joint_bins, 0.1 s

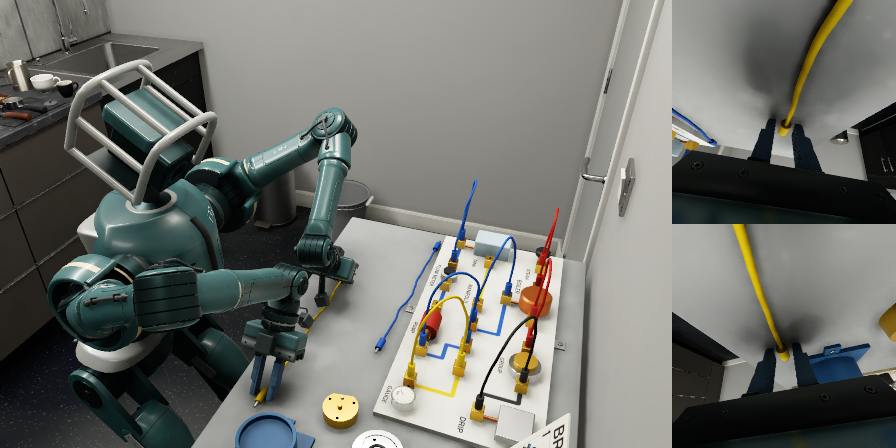R joints 125 18 -123 117 -69 94 -4, 349 -170 16, -2 -57 -82, 100 -5 0, 24. L joints 124 21 -124 118 -75 98 -9, 364 198 16, 3 63 -78, -100 5 0, 24. Torso joints 275. Base. Camera 749 -781 844, -32 78 -54, 93 37 -2

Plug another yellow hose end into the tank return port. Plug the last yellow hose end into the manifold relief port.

128 129 129 128 128 128 127 0 128 128 128 127 129 128 127 0 128 128 128 128
